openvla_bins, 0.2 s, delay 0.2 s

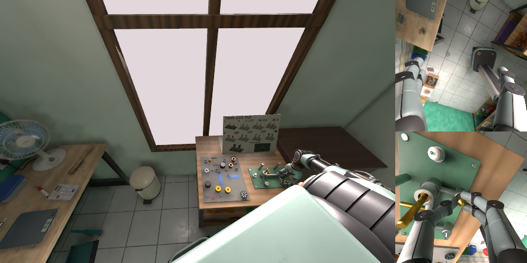R 547 310 823, 1 77 64, 43 58 -69, 3, tips 0 -13 145, 12 7 146, -12 9 146. L -554 218 263, 0 68 73, 90 -32 30, 126, tips 0 75 145, 12 -74 147, -12 -74 147. Base. Head -26 46. Camera 862, 0 -70 -72

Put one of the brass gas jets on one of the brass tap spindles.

127 127 128 133 124 122 8 128 121 130 128 134 130 128 134 130 128 128 128 128 128 128 255 128 128 128 128 128 128 128 128 128 128 128 128 128 128
